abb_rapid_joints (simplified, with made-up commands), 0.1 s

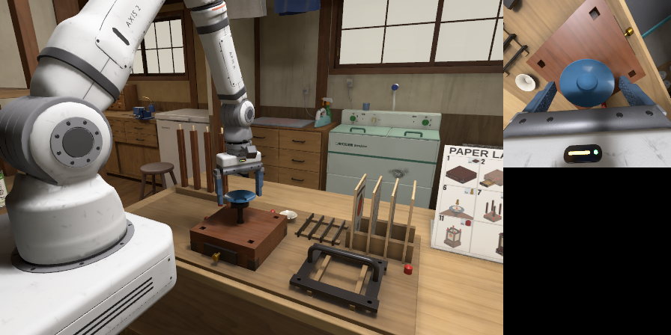R joints 4 34 124 0 22 -61, 488 -27 158, 1 0 -100, -84 54 0, 106. Torso joints 588. Base. Camera -166 -444 482, 83 48 -30, 50 -87 -2
MoveAbsJ [3.7,33.7,124.2,0.5,21.8,-61.3], v10, fine, tool0;
g_MoveTo 105.9;
Set_torso [587.8];
Set_base [0.0,0.0,0.0];

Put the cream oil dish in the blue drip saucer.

MoveAbsJ [3.7,32.8,124.3,0.4,22.6,-61.3], v40, fine, tool0;
